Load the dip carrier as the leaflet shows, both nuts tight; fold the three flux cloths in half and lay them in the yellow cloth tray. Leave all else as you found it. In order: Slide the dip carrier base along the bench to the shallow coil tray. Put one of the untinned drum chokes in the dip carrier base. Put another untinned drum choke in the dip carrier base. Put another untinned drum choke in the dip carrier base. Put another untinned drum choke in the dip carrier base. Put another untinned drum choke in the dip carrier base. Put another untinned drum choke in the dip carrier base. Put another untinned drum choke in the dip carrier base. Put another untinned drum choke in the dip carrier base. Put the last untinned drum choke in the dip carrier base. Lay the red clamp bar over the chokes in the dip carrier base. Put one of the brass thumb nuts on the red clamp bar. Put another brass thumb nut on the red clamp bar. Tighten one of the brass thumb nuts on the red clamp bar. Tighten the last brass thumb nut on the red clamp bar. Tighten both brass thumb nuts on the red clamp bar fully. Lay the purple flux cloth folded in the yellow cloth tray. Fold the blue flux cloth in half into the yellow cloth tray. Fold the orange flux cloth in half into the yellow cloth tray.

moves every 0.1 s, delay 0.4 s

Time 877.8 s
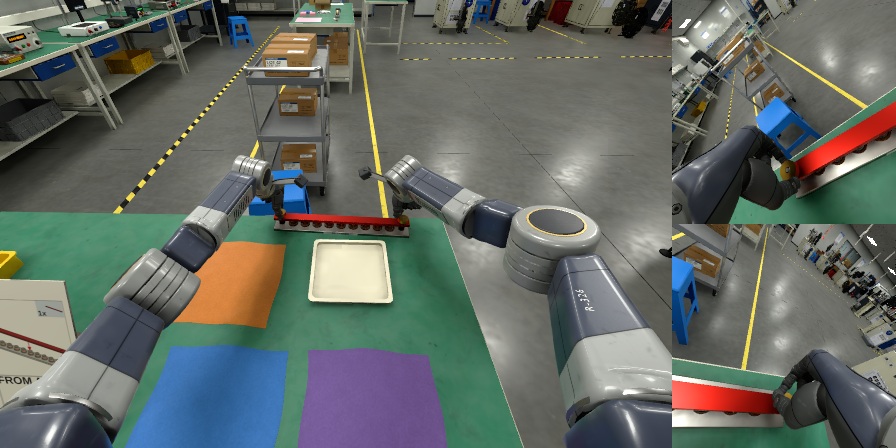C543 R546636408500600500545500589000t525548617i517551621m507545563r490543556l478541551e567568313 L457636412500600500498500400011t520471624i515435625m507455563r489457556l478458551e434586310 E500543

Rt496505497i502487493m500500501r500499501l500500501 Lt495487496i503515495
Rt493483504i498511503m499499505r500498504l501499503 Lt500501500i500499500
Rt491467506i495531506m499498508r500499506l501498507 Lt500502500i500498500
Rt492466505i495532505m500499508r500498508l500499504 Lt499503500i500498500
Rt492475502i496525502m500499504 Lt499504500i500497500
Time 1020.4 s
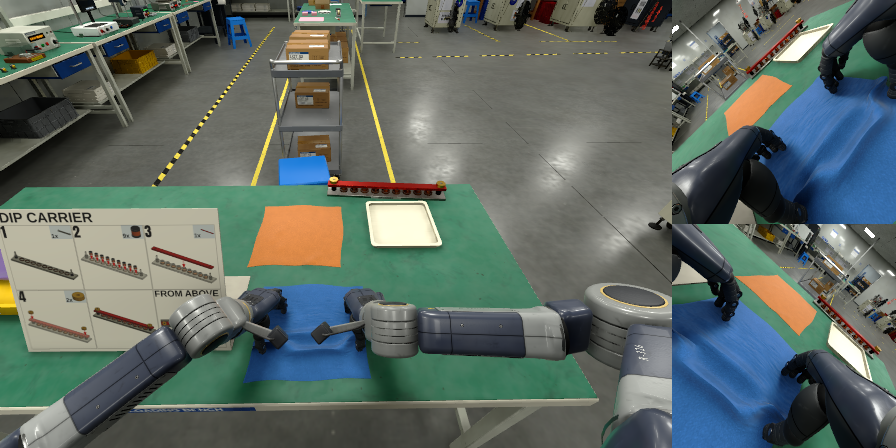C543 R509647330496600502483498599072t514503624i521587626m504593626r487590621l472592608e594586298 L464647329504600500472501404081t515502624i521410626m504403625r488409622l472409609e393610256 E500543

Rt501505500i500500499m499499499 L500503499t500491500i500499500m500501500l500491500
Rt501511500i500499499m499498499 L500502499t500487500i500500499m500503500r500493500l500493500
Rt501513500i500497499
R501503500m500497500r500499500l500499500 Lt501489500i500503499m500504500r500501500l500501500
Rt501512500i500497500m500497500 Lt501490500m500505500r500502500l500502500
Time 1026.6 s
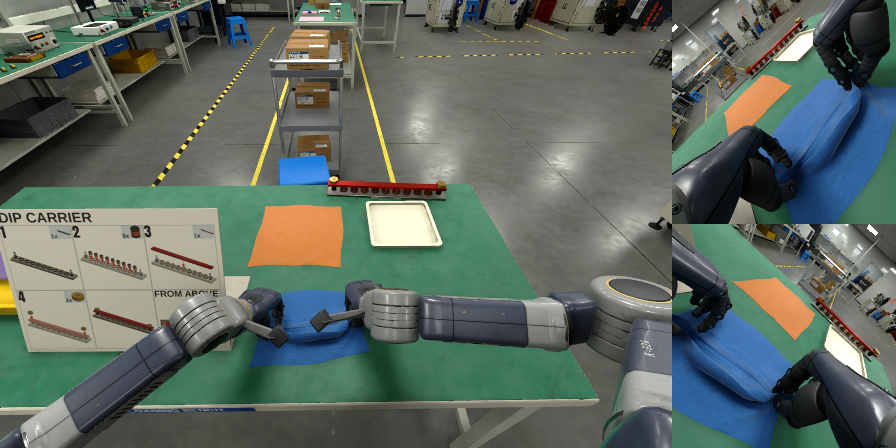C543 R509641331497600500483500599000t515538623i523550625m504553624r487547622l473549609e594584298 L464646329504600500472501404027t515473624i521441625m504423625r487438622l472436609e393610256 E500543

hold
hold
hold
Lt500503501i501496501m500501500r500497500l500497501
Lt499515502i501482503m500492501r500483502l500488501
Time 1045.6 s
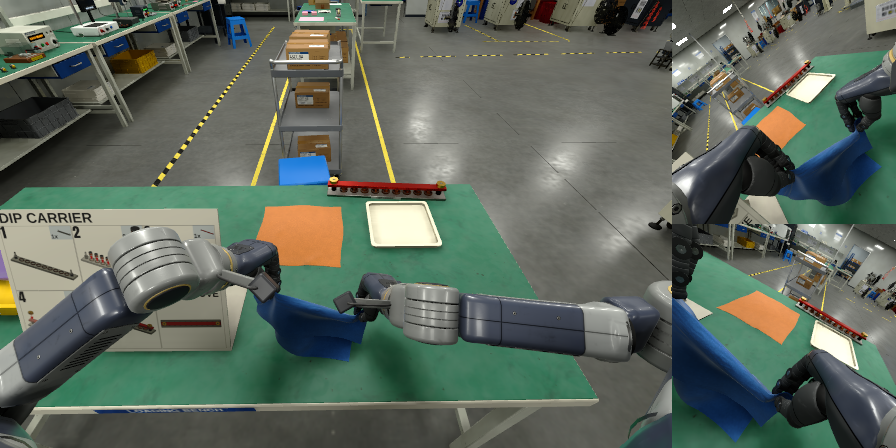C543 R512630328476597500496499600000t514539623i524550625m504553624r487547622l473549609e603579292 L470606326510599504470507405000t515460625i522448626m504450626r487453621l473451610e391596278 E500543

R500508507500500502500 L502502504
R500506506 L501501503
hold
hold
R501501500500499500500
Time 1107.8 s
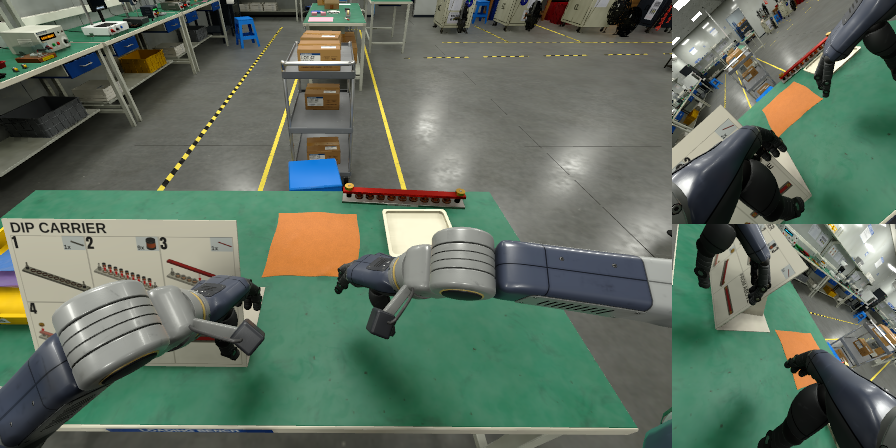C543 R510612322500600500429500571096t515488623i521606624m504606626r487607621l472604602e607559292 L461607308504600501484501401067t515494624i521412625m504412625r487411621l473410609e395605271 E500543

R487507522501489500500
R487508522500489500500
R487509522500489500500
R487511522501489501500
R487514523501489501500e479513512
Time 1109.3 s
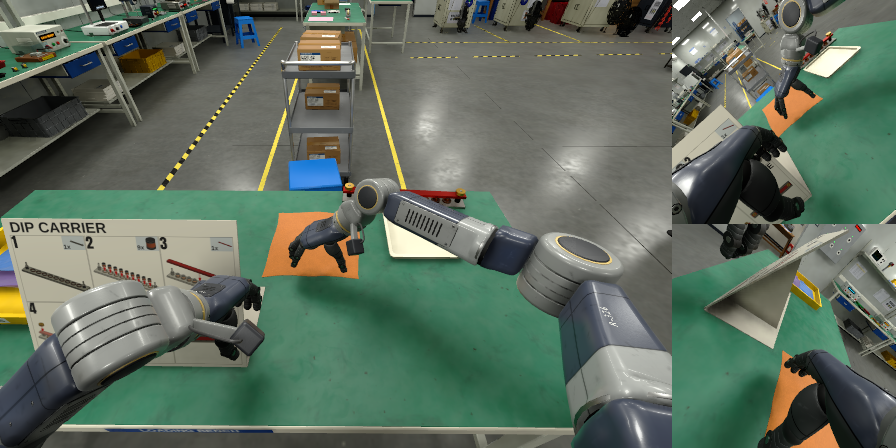C543 R488632361499600500401499515096t515488623i521606624m504606626r487607621l472604602e574577311 L461607308504600501484501401067t515494624i521412625m504412625r487411621l473410609e395605271 E500543

R501516500e492503501
R501511500e494501501
R501505500e496502500
hold
hold
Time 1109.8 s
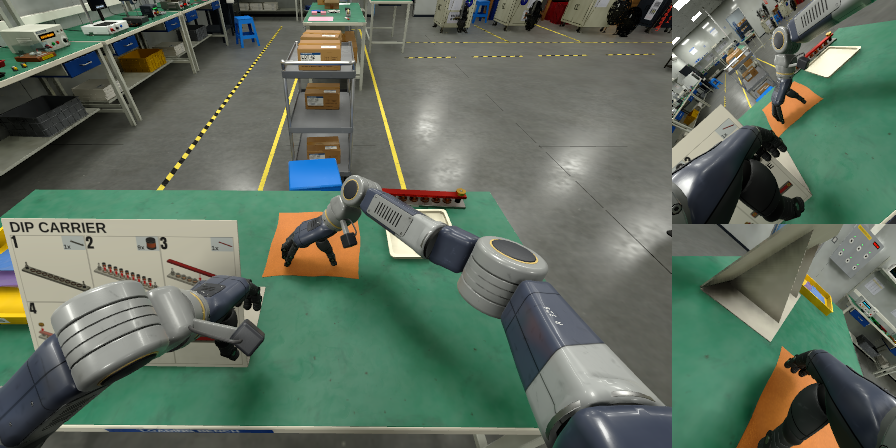C543 R483642370498600500400498500096t515488623i521606624m504606626r487607621l472604602e557582313 L461607308504600501484501401067t515494624i521412625m504412625r487411621l473410609e395605271 E500543

hold
hold
hold
hold
hold
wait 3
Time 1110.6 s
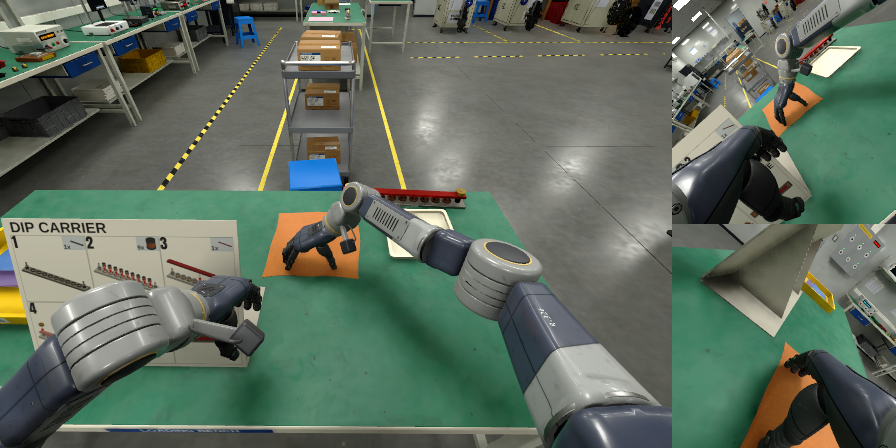C543 R483645371498600500400498501096t515488623i521606624m504606626r487607621l472604602e555582313 L461607308504600501484501401067t515494624i521412625m504412625r487411621l473410609e395605271 E500543

R501500499
R501501499
R500501498
R500501498
hold
R501501499
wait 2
R501501499
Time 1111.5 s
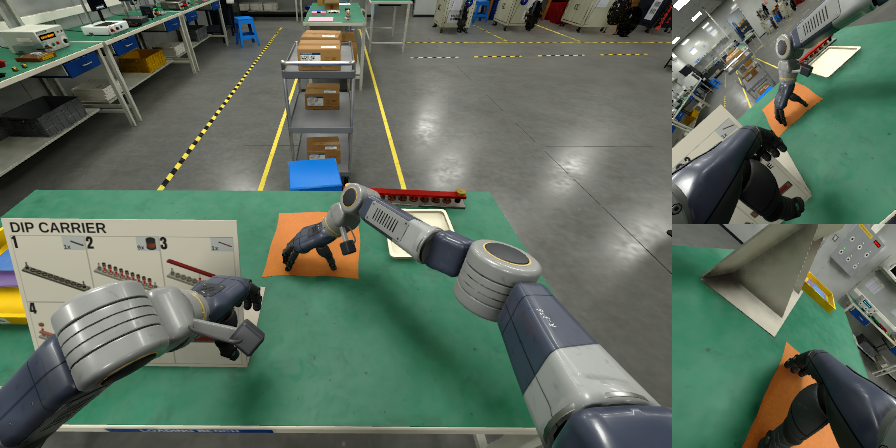C543 R483646371498600500400498501096t515488623i521606624m504606626r487607621l472604602e555582313 L461607308504600501484501401067t515494624i521412625m504412625r487411621l473410609e395605271 E500543

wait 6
Rt500500499m500501499
hold
Rt500501500
Rt500503501
R500500498500500500500t500504501m500500501
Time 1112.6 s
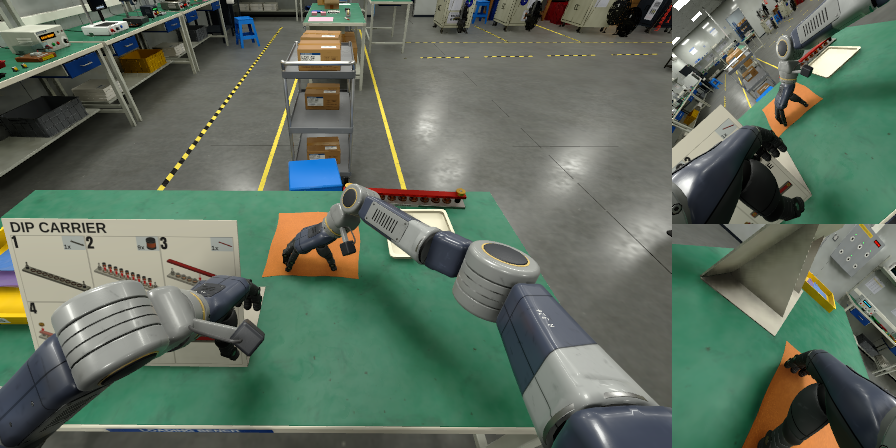C543 R483647371498600501400498501096t515488623i521606624m504606626r487607621l472604602e555583313 L461607308504600501484501401067t515494624i521412625m504412625r487411621l473409609e395605271 E500543

Rt500505501
R500500499t500504501
hold
hold
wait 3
R501501498
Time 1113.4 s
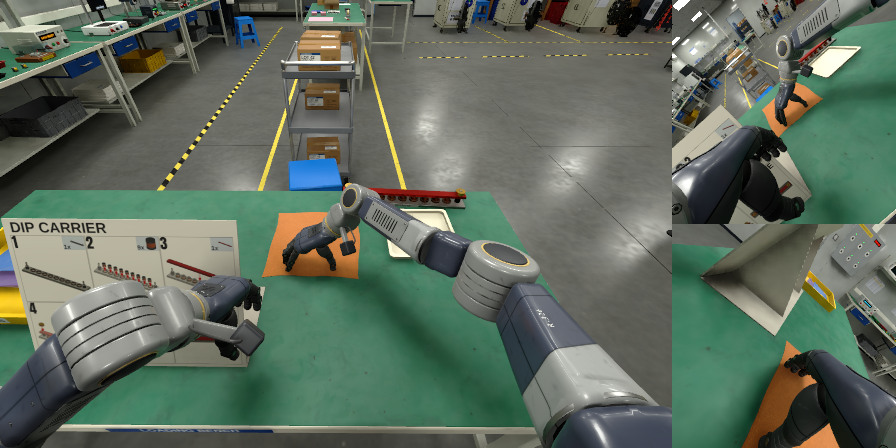C543 R483647371498600500400498501096t515490623i521606624m504606625r487607621l472604602e555583313 L461607308504600501484501401067t515494624i521412625m504412625r487411621l473410609e395605271 E500543

R503501496
R506501493
R507502492t501501500
R507502492t503500500
R508503492t505498500m501499499
R508503492t506498500
R508503493t508497500m501498500
R508503493t509497500m500500501
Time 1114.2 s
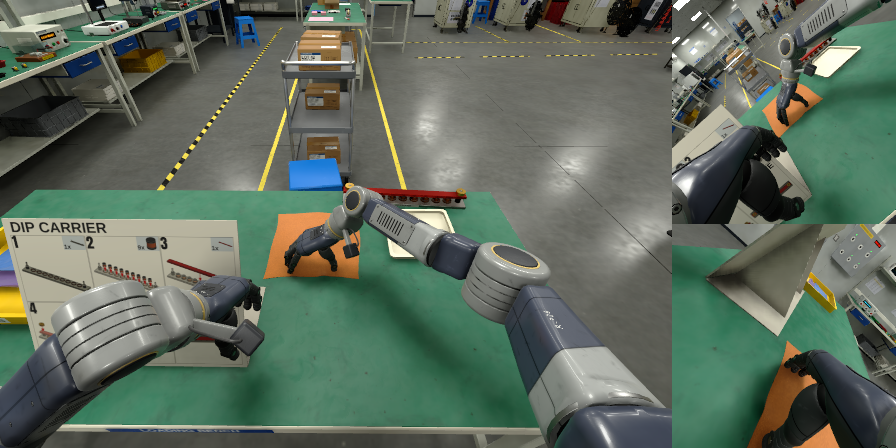C543 R484647369498600501400498501096t511494623i521606624m504607625r487607621l472604602e558583312 L461607308504600501484501401067t515494624i521412625m504412625r487411621l473410609e395605271 E500543

R508503492t510496500
R508503491
R509503491t509497500
R508503492t509497500
R508503492
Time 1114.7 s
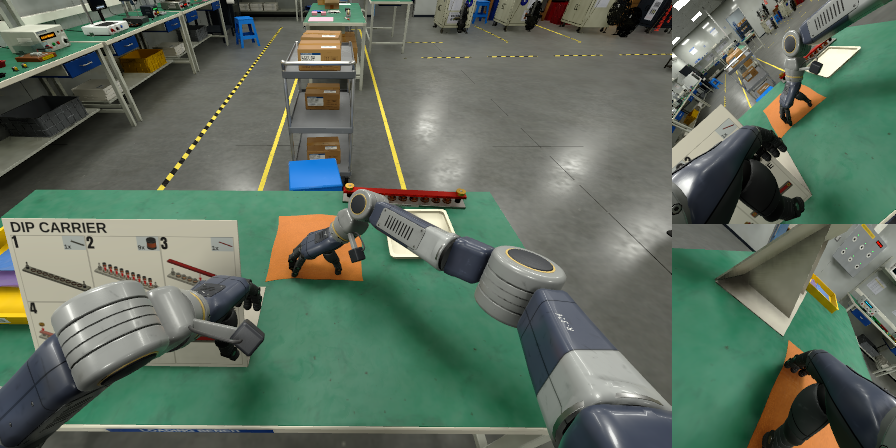C543 R487647366499600501400499500096t512495623i521606624m504607625r487607621l472604602e563584311 L461607308504600501484501401067t515494624i521412625m504412625r487411621l473410609e395605271 E500543

R508504492m500500499
R508504492t508496499
R508504492
R509503492
R508503493
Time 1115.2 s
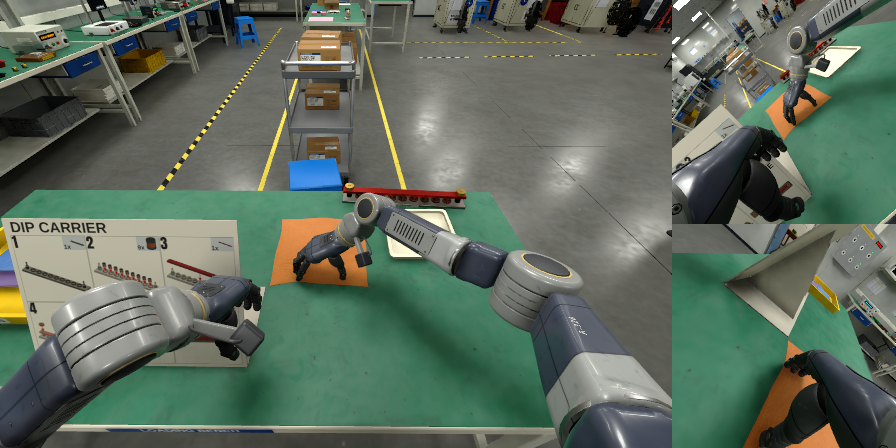C543 R490647363499600501400499500096t516495624i521606624m504606626r487607621l472604602e569585310 L461607308504600501484501401067t515494624i521412625m504412625r487411621l473410609e395605271 E500543

R505503495
Rt505497499
Rt504497499
hold
Rt505497499
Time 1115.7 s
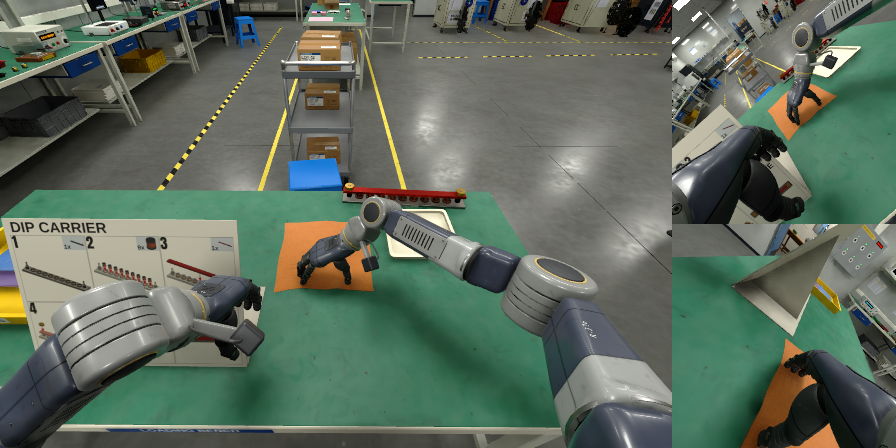C543 R493647361499600501400499500096t518494624i521606624m504606625r487607621l472604602e573586308 L461607308504600501484501401067t515494624i521412625m504412625r487411621l473410609e395605271 E500543

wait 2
Rt502498500m500500501
hold
Rt502497499
Rt503497499
Rt502497499
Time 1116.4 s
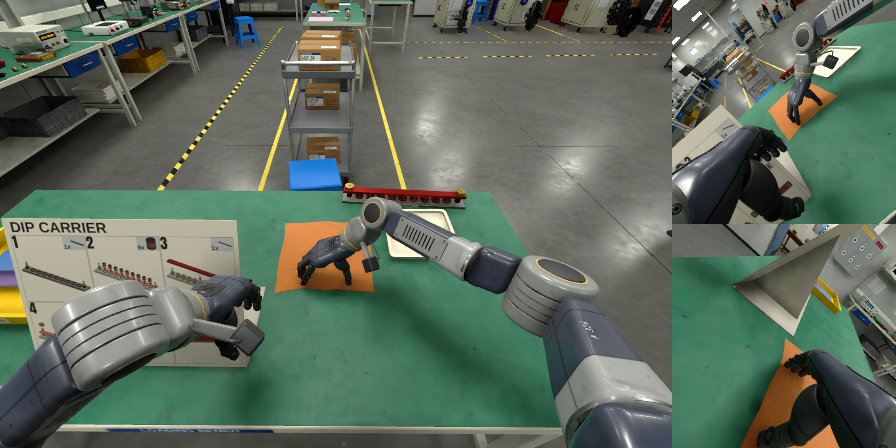C543 R493647360499600501400499500096t519494623i521606624m504606625r487607621l472604602e573586308 L461607308504600501484501401067t515494624i521412625m504412625r487411621l473410609e395605271 E500543

Rt501497499
Rt500497499
Rt501496499
Rt501496499
Rt502496499
Rt501495499
hold
Rt499495499
Rt502495498
Rt501494498
Rt502494498m501501499
hold
Rt502495498
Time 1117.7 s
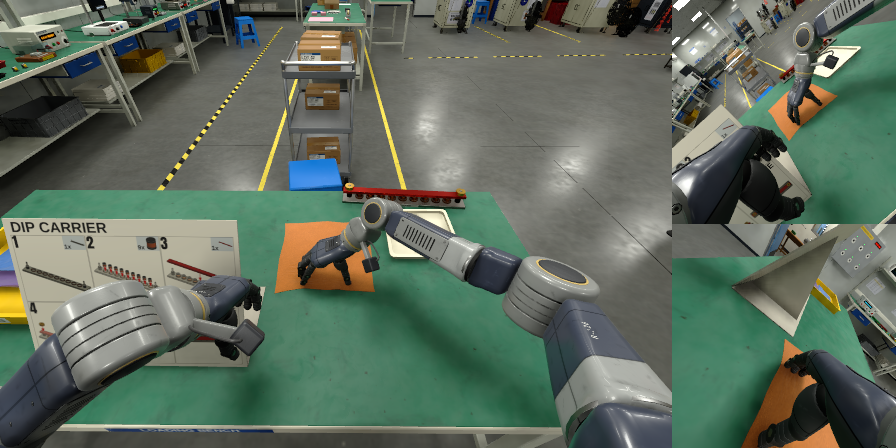C543 R493647360498600501400498501096t517493623i521606624m504606626r487607621l472604602e573586308 L461607308504600501484501401067t515494624i521412625m504412625r487411621l473409609e395605271 E500543

Rt501495498
hold
Rm500500501
Rt500496499
Rt501496499
Rt500497499
Rm499498500
Rm499498501
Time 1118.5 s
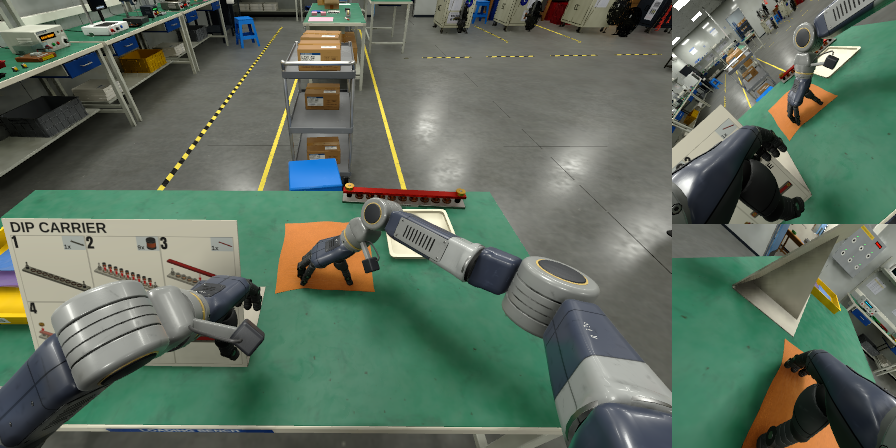C543 R493647360498600501400498501096t518490622i521606624m504607625r487607621l472604602e573586308 L461607308504600501484501401067t515494624i521412625m504412625r487411621l473409609e395605271 E500543

Rt501499500
Rt500499500m500498501
hold
Rt501500500m500497500
hold
Rt501501500
hold
Rt500502501
Rm500497501
Rt500502501
Rt501503501m500496501
Rt502503501
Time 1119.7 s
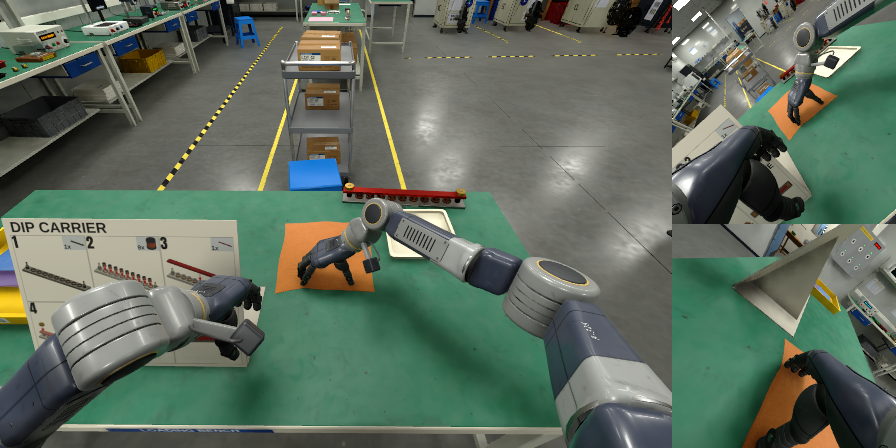C543 R493647360498600501400498501096t518487621i521606624m504607625r487607621l472604602e573586308 L461607308504600501484501401067t515494624i521412625m504412625r487411621l473409609e395605271 E500543

hold
Rt502504501
Rt502504501
R501502498m500495501
R502503496
R502503493
R503503490t502503501
R503503488t502503501
R504503485
R504504484t504502501
R504503484t502502500
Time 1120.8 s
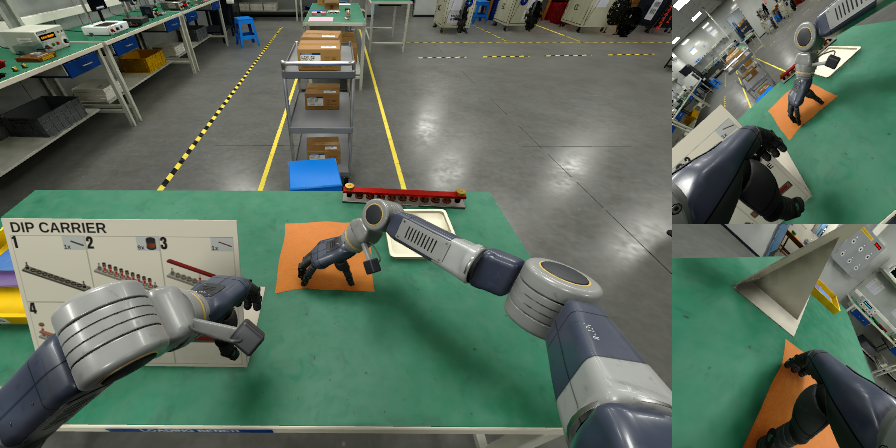C543 R494647359498600501400498501096t517488622i521606624m503607625r487607621l472604602e574587308 L461607308504600501484501401067t515494624i521412625m504412625r487411621l473410609e395605271 E500543

R504503483m503497500
R504503483t504501500
R504503483
R504503483t503501501m503499501
R504503484t504501501
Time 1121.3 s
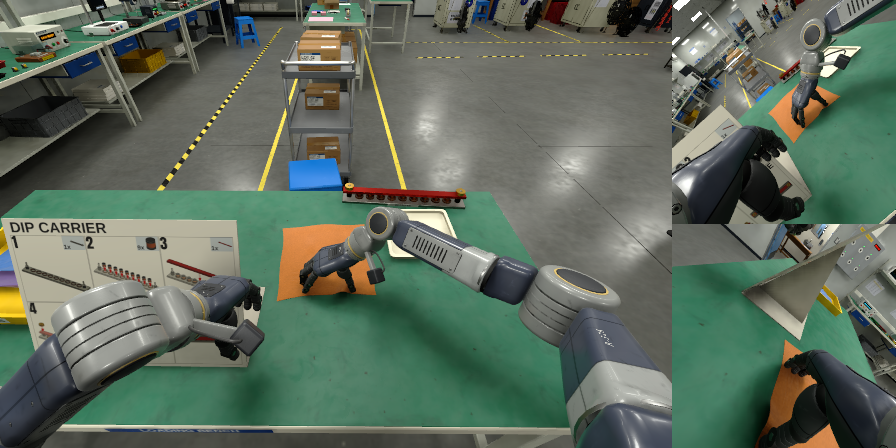C543 R495647354498600501400498501096t515490623i521606624m502605625r487607621l472604602e579588305 L461607308504600501484501401067t515494624i521412625m504412625r487411621l473409609e395605271 E500543

R504503484t504501500
R504503483t506500500m502499501
R504503483
R504503483t504501500m501499500
R504503483
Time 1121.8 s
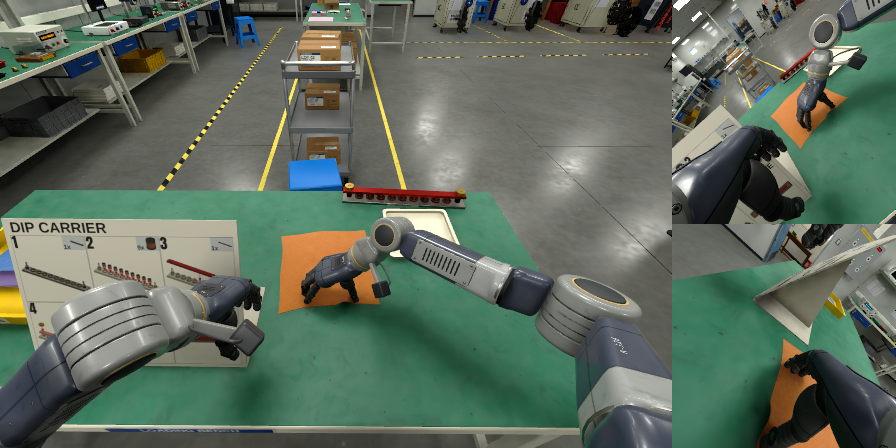C543 R497647347498600501400498501096t514491623i521606624m504605625r487607621l472604602e584589302 L461607308504600501484501401067t515494624i521412625m504412625r487411621l473409609e395605271 E500543

R504503483
R504503483t505501500
R504503483t503501501
R504503484t504500501
R504503484t503500500
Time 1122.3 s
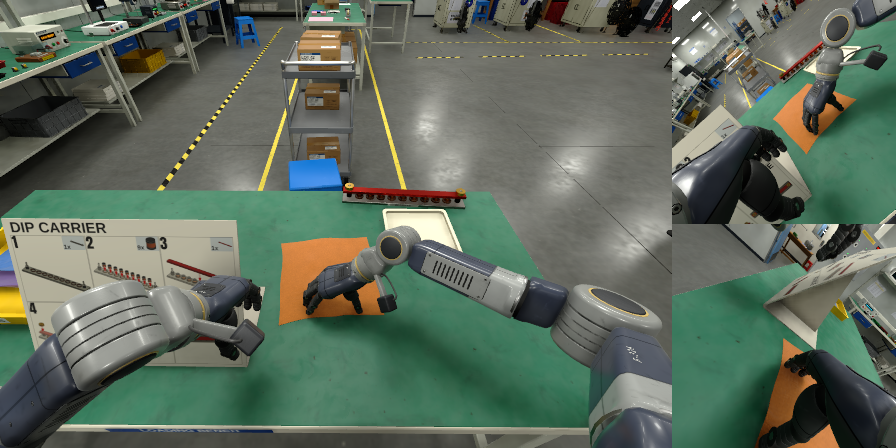C543 R498647339498600501400498501096t515491622i521606624m504607625r487607621l472604602e589590298 L461607308504600501484501401067t515494624i521412625m504412625r487411621l473409609e395605271 E500543

R504503483
R504503483t505501500
R504503483t506501500
R504502484t503501500
R504502484t505501500
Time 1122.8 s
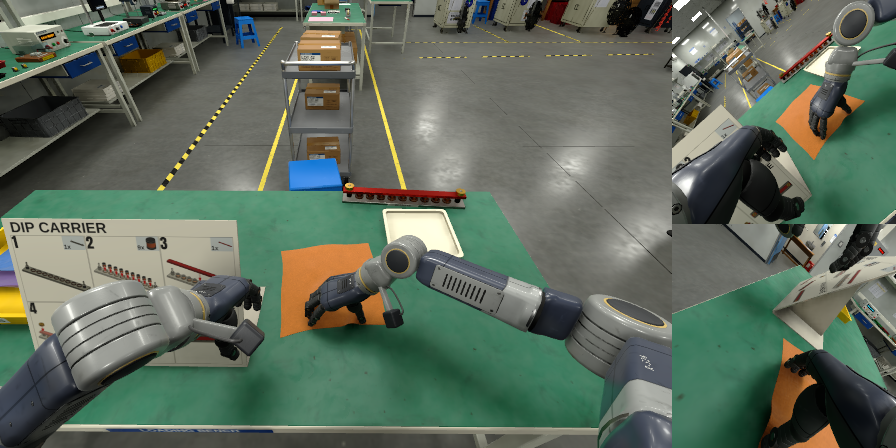C543 R500647332498600501400498501096t512491623i521606624m504606625r487607621l472604602e593592295 L461607308504600501484501401067t515494624i521412625m504412625r487411621l473409609e395605271 E500543

R504503484t501501500m501497501
R503503486t504501500
R503503487
R502503489t501501501m502497501
R502503492t505500501
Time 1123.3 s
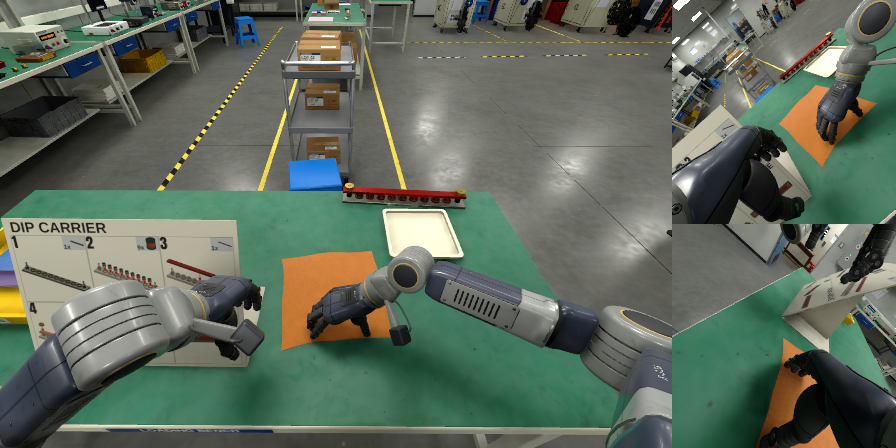C543 R502647325498600501400498501096t514491622i521606624m504607625r487607621l472604602e597593291 L461607308504600501484501401067t515494624i521412625m504412625r487411621l473410609e395605271 E500543

R502503494t505500501
Rt504500500
Rt507500500
hold
Rt504500500
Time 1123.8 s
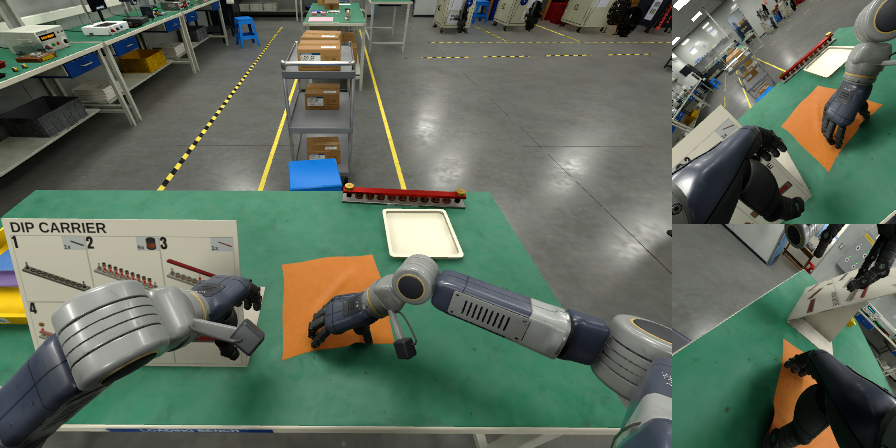C543 R502647321498600501400498501096t511492623i521606624m504606625r487607621l472604602e599593289 L461607308504600501484501401067t515494624i521412625m504412625r487411621l473410609e395605271 E500543

Rt506500500
Rt503500500
Rt506500500
Rt506500500
hold
hold
Rt502501500m502497500
Rt506500500
Rt505500500
Rt502501500
Rt506500501
Rt505500501
Rt502501501m501498501
Rt504501500
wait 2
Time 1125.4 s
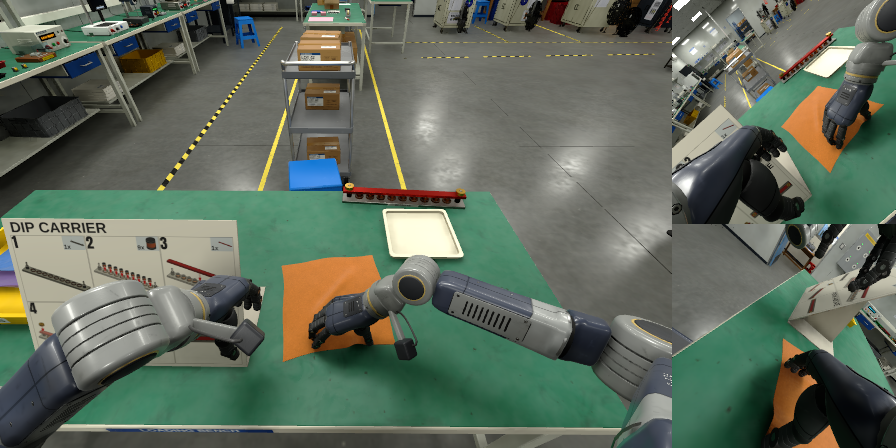C543 R503647321498600501400498501096t512491623i521606624m505606625r487607621l472604602e599593288 L461607308504600501484501401067t515494624i521412625m504412625r487411621l473409609e395605271 E500543

Rt506500500
Rt503500500
Rt506500500m500499500
hold
Rt502501500
Rt506500501
Rt505500501m500500501
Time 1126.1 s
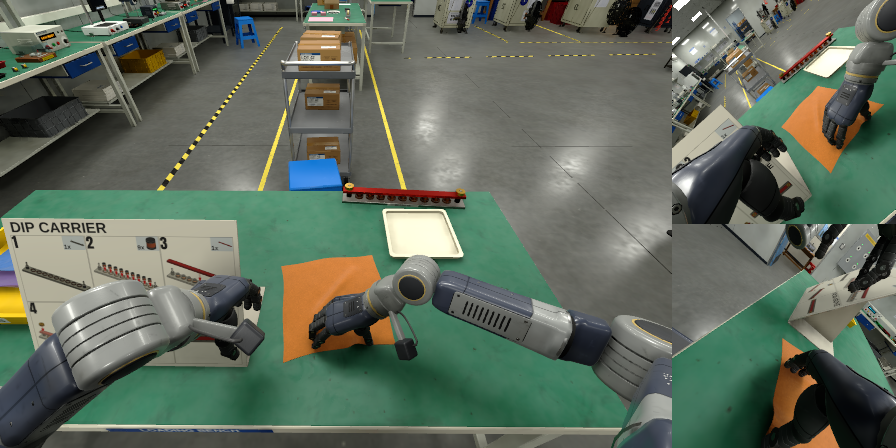C543 R503647321498600501400498501096t513491622i521606624m505606625r487607621l472604602e599593288 L461607308504600501484501401067t515494624i521412625m504412625r487411621l473410609e395605271 E500543

Rt502501500
Rt504500500m500500501
hold
Rt506500500
Rt503500500
Rt506500500
Rt502501500
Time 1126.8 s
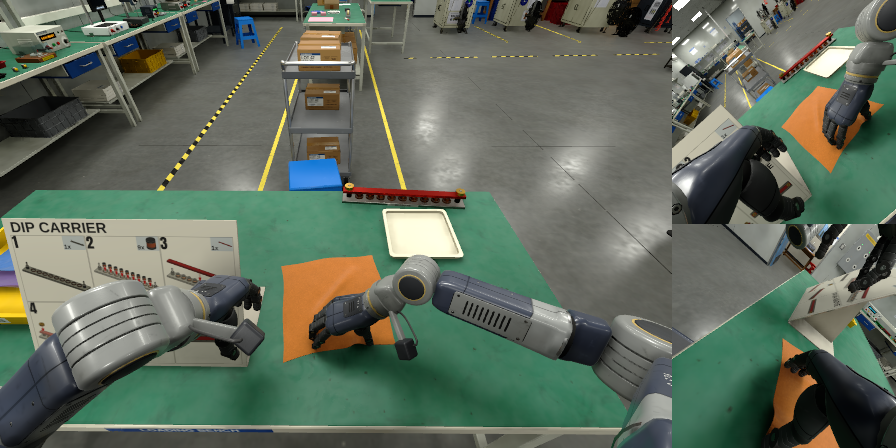C543 R503647321498600501400498501096t512492623i521606624m504606626r487607621l472604602e599593289 L461607308504600501484501401067t515494624i521412625m504412625r487411621l473410609e395605272 E500543

Rt505500500
Rm500501499
Rt502501500
Rt506500500
Rt505500500
Rt501501500
Rt506500501
Rt505500501m500501501
Rt502501500
Rt503500500
Rt506500500
Rt503501500
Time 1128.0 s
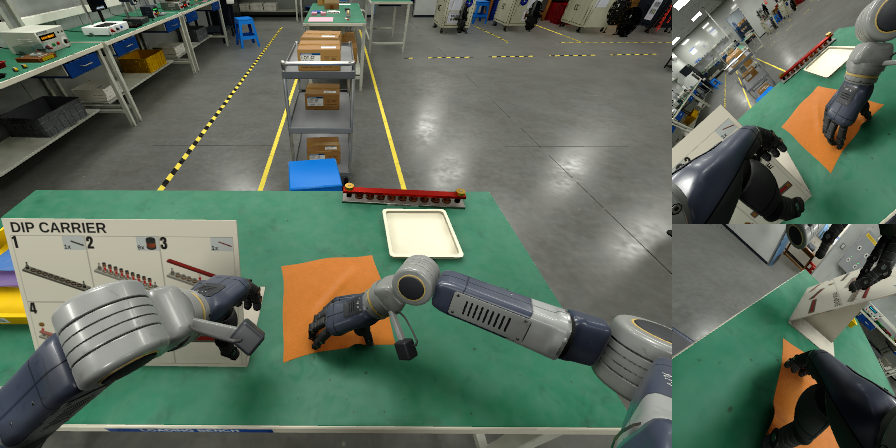C543 R503647320498600501400498501096t512492622i521606624m504606625r487607621l472604602e599593289 L461607308504600501484501401067t515494624i521412625m504412625r487411621l473409609e395605272 E500543

Rt506500500
Rt502500500
Rt506500500
Rt505500500
Rt502501500
Rt505500501
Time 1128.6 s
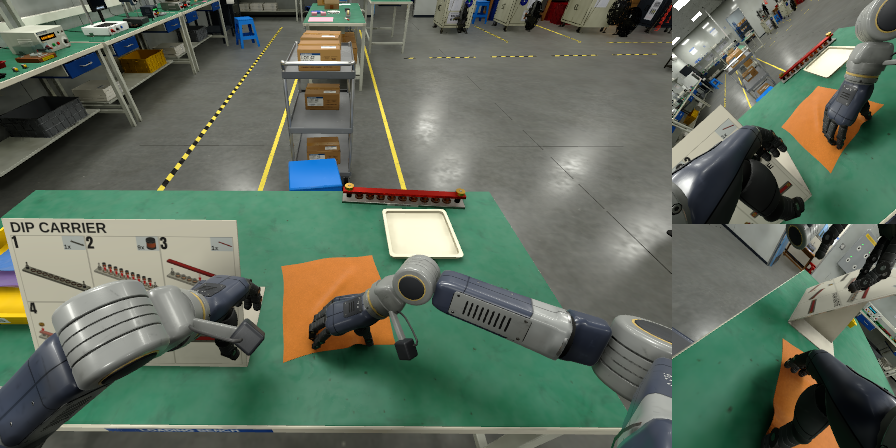C543 R503647321498600501400498501096t513492622i521606624m504606625r487607621l472604602e599593288 L461607308504600501484501401067t515494624i521412625m504412625r487411621l473410609e395605272 E500543

Rt500501501
hold
Rt502501500
hold
hold
hold
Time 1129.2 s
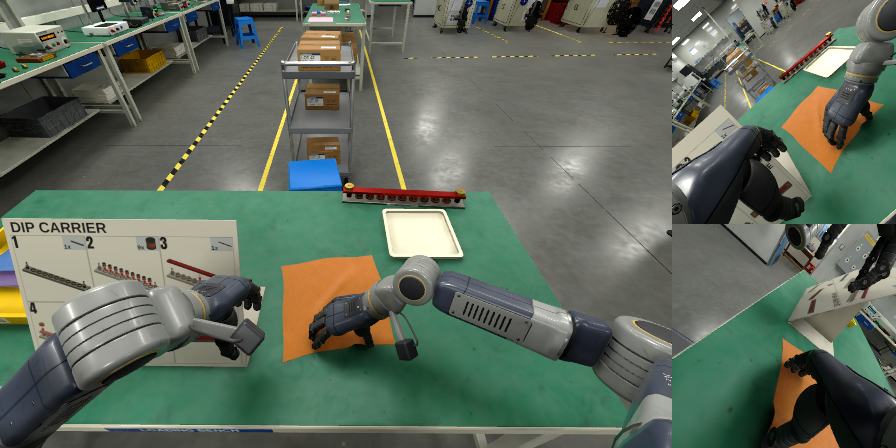C543 R503647320498600501400498501096t515491623i521606624m504606626r487607621l472604602e599593289 L461607309504600501484501401067t515494624i521412625m504412625r487411621l473410609e395605272 E500543

Rt504501500
Rt501501500
Rt504501500
Rt500501500m500500499
Rt503501501
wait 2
Rt502501500m500500501
Rt502501500
hold
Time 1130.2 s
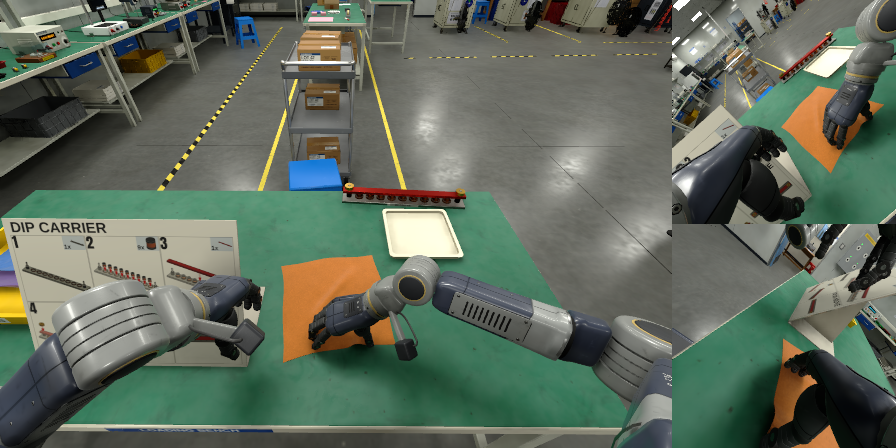C543 R503647320498600501400498501096t514491622i521606624m504606625r487607621l472604602e599593288 L461607309504600501484501401067t515494624i521412625m504412625r487411621l473410609e395605272 E500543

Rt501501500
Rt504501500
Rt501501500
Rt503501501m501500501
Rt500501501
hold
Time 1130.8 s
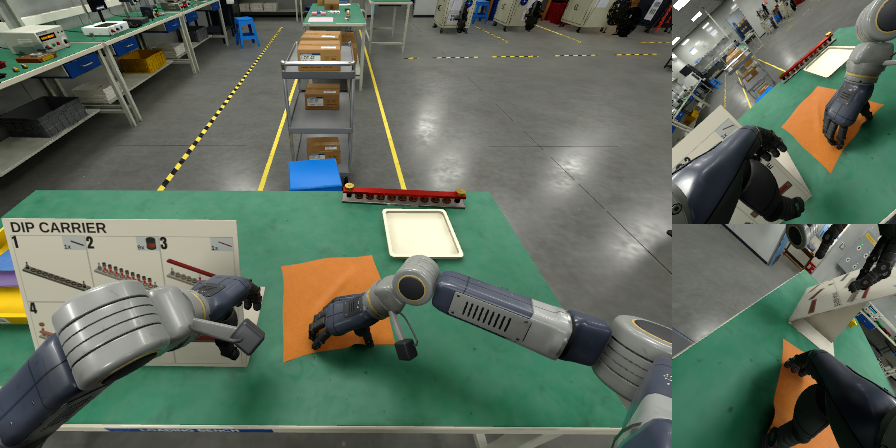C543 R503647320498600501400498501096t515491622i521606624m504607625r487607621l472604602e599593289 L461607309504600501484501401067t515494624i521412625m504412625r487411621l473409609e395605272 E500543

Rt504501500
Rt502501500m501500500
hold
Rt504501500
Rt501501500
Rt503501500
Rt500501501
Rt503501501
Rt500501500
Rt504501500
Rt502501500
